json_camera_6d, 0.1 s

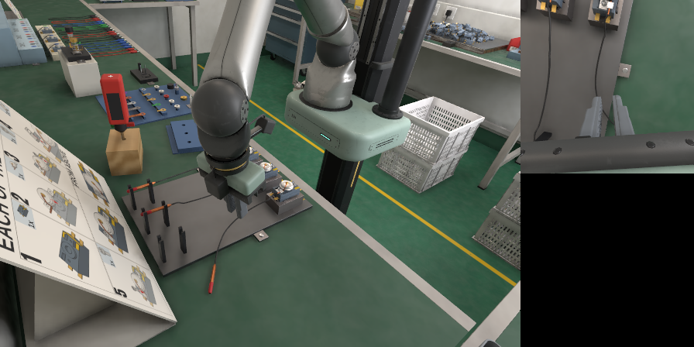R -43 64 605, 5 69 72, 78 42 -46, 13. Base. Camera 503, 8 -80 -60
{"arm": {"position": [-0.043, 0.064, 0.605], "rotation": [0.625, -0.588, 0.514, 0.779, 0.425, -0.461], "gripper": 0.013}, "base": [0.000, 0.000, 0.000]}

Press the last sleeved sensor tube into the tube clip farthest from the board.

{"arm": {"position": [-0.064, 0.079, 0.621], "rotation": [0.574, -0.642, 0.508, 0.816, 0.396, -0.421], "gripper": 0.014}, "base": [0.000, 0.000, 0.000]}
